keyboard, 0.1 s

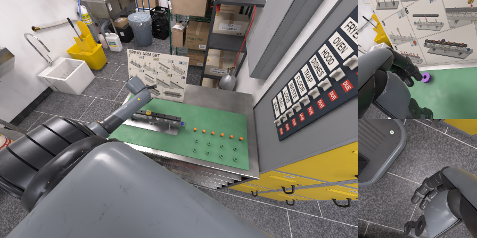R 272 918 -272, -40 62 -67, 31 78 54, 32, tips 17 23 124, 26 71 125, 6 71 124, -15 71 121. L -232 625 564, -1 100 -1, 40 -1 -92, 50, tips 17 -13 124, 27 -79 125, 6 -80 124, -13 -40 66. Base. Head 31 57. Camera 1619, 0 84 54, 100 0 0

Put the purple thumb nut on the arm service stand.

R> x1 L> a6 f8 w13 q4 x1 index 0 -2 0
